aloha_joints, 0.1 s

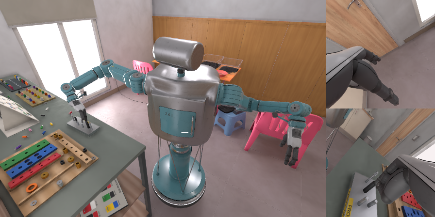R joints 94 119 -99 89 149 -79 -104, 260 -541 73, 16 23 -96, 50 82 28, 0, tips 21 44 80, 17 49 125, 6 44 74. L joints -42 19 88 124 90 -88 -37, 144 541 50, 0 0 -100, -100 0 0, 96, tips 15 12 123, 21 -106 124, 4 -106 125. Torso joints 217. Base. Camera 832 165 676, -78 -28 -56, -33 94 -1
[-0.738, 0.325, 1.543, 2.166, 1.569, -1.530, -0.651, 1.00, 0.015, 0.012, 0.123, 0.021, -0.106, 0.124, 0.004, -0.106, 0.125, 1.637, 2.076, -1.734, 1.553, 2.606, -1.379, -1.807, 0.00, 0.021, 0.044, 0.080, 0.017, 0.049, 0.125, 0.006, 0.044, 0.074, 0.217, 0.000, 0.000, 0.000]

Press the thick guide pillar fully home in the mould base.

[-0.738, 0.325, 1.543, 2.167, 1.569, -1.530, -0.650, 1.00, 0.015, 0.012, 0.123, 0.021, -0.106, 0.124, 0.004, -0.106, 0.125, 1.634, 2.073, -1.738, 1.556, 2.600, -1.372, -1.806, 0.00, 0.021, 0.044, 0.081, 0.017, 0.047, 0.124, 0.006, 0.044, 0.074, 0.217, 0.000, 0.000, 0.000]
